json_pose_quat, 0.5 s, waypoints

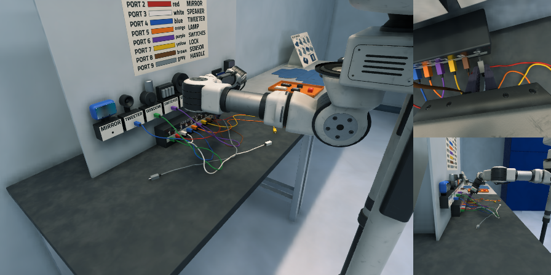R 792 -294 53, 47 0 -89, 0 -100 -1, 12. Base. Camera 159 556 497, 56 -68 -47, -78 -62 -4
{"arm": {"position": [0.792, -0.294, 0.053], "rotation": [0.003, -0.971, 0.002, -0.240], "gripper": 0.012}, "base": [0.000, 0.000, 0.000]}

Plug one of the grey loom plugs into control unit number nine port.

{"arm": {"position": [0.796, -0.293, 0.051], "rotation": [0.002, -0.971, 0.002, -0.240], "gripper": 0.000}}
